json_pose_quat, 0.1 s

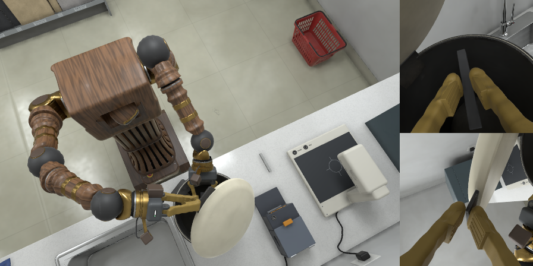R 605 117 1478, 38 87 -31, -59 -3 -81, 5. L 610 144 1289, 80 -36 -47, -41 -91 0, 10. Camera 641 109 2177, -27 14 -95, 43 90 1
{"right": {"position": [0.605, 0.117, 1.478], "rotation": [0.585, -0.717, 0.377, 0.041], "gripper": 0.005}, "left": {"position": [0.610, 0.144, 1.289], "rotation": [0.108, 0.838, -0.183, 0.503], "gripper": 0.010}}

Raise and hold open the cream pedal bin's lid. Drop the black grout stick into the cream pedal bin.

{"right": {"position": [0.605, 0.117, 1.479], "rotation": [0.588, -0.714, 0.378, 0.040], "gripper": 0.000}, "left": {"position": [0.608, 0.145, 1.290], "rotation": [0.107, 0.838, -0.183, 0.503], "gripper": 0.000}}
